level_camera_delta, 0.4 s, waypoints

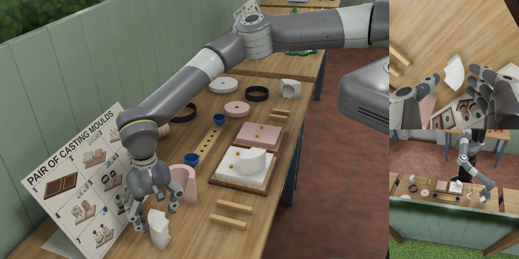R -152 699 679, 3 100 2, -93 3 -37, 61, tips 0 -43 176, 30 41 178, 0 41 178, -30 41 178. Base. Camera 1619, -4 54 84, 100 7 0

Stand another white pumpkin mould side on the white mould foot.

R499519501499500499501t500500500i500500500m500500500r500501500 B500500500
